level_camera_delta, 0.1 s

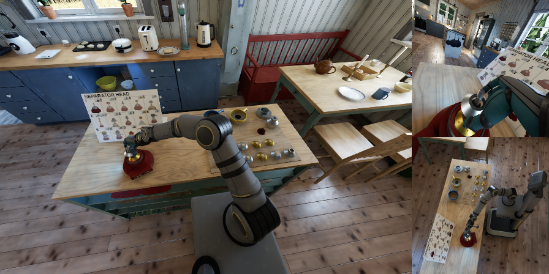R -387 595 375, -37 90 -24, -77 -15 62, 36, tips 12 5 105, 13 71 106, 5 37 59. Base. Head -8 52. Camera 725, 0 79 62, 100 0 0

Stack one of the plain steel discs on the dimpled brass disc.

R499503500500500500498t501502500i500498500m500500500 B500500500
